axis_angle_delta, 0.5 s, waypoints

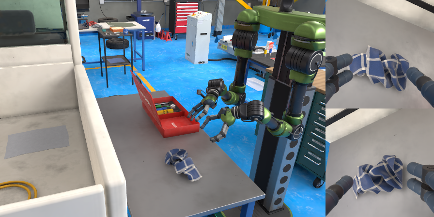R 517 33 1043, 76 15 -63, -9 -94 -33, 69, tips 0 -44 145, 12 43 147, -12 43 147. L 518 181 1040, 76 -8 -65, 11 -96 25, 69, tips 0 44 145, 12 -43 147, -12 -42 146. Base. Camera 1130 1138 1703, -33 -84 -44, -93 36 2

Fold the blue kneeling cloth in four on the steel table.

right position: -0.1 -0.2 0.0; rotation: 0.44 0.88 -0.19 0.5; gripper: 7.0; thumb: 0.0 0.0 0.0; index: 0.0 0.0 0.0; middle: 0.0 0.0 0.0
left position: -0.1 -0.1 0.1; rotation: 0.96 -0.14 0.22 0.1; gripper: 7.0; thumb: 0.0 0.0 0.0; index: 0.0 0.0 0.0; middle: 0.0 0.0 0.0
base: 0.0 1.7 -0.1
